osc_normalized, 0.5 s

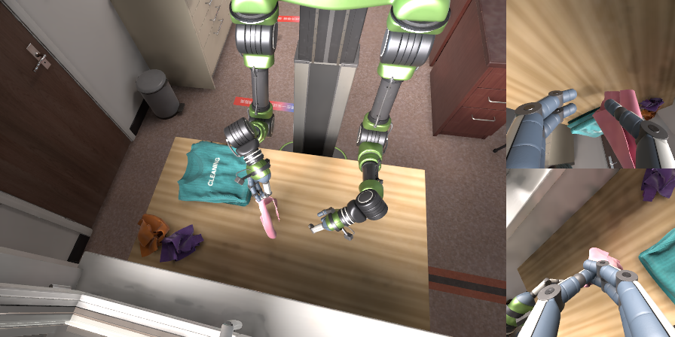R 518 -140 1109, 42 8 -91, -47 -83 -29, 0, tips 0 -1 143, 12 -1 145, -12 4 147. L 523 61 953, -11 -48 -87, 78 -58 22, 40, tips 0 29 146, 12 -28 147, -12 -28 147. Base. Camera 840 14 2022, -41 -20 -89, -22 97 -11

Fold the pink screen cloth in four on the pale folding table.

[0.062, -0.015, 0.029, -0.002, 0.001, 0.276, 1.00, 0.000, 0.000, 0.000, 0.000, 0.000, 0.000, 0.000, 0.000, 0.000, 0.090, -0.157, 0.006, -0.023, 0.132, -0.032, 0.37, 0.000, 0.000, 0.000, 0.000, 0.000, 0.000, 0.000, 0.000, 0.000, 0.000, 0.000, 0.000]
